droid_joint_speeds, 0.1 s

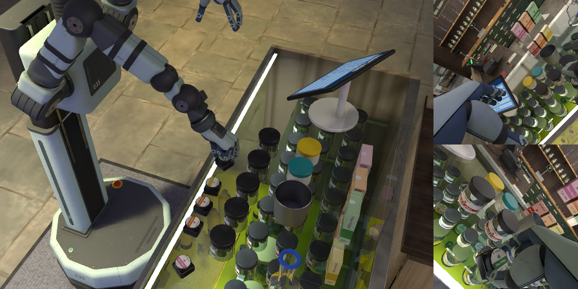R joints 151 -11 4 102 1 -11 12, 576 -132 63, 1 -1 -100, 100 -2 1, 21, tips 13 15 104, 13 60 105, 5 37 55, -8 34 49. L joints 167 -5 43 65 60 -56 -21, 487 34 348, 0 0 -100, -100 0 0, 81, tips 13 10 103, 18 -89 104, 3 -89 105, -11 -90 102. Torso joints 706. Camera 874 -913 975, -26 64 -72, 93 38 0

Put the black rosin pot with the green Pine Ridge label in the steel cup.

[0.05, 0.13, -0.10, -0.59, -0.06, -0.58, -0.12, 0.93, 0.000, 0.000, 0.000, 0.000, 0.000, 0.000, 0.000, 0.000, 0.000, 0.000, 0.000, 0.000, -0.02, -0.02, -0.02, -0.03, -0.01, -0.01, -0.01, 0.00, 0.000, 0.000, 0.000, 0.000, 0.000, 0.000, 0.000, 0.000, 0.000, 0.000, 0.000, 0.000, 0.000]
